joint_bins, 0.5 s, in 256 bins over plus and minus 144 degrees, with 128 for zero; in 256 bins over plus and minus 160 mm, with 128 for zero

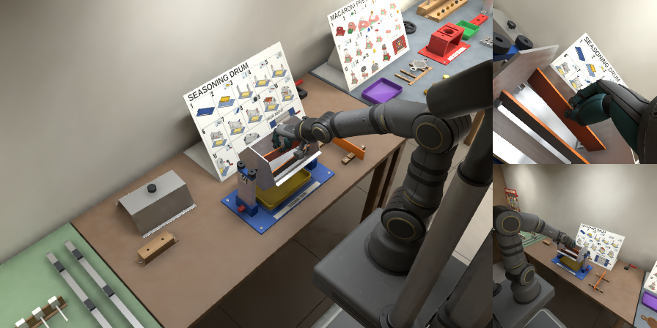R joints -14 -7 -16 136 -7 2 4, 467 -1 170, 20 -1 -98, 98 0 20, 0, tips 14 34 104, 20 45 105, 6 43 105. Torso joints 520. Base. Camera -169 741 1116, 50 -48 -72, -70 -72 -1

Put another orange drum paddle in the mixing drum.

104 125 103 128 131 128 119 0 128 128 128 128 128 128 128 128 128 128 128 128 128
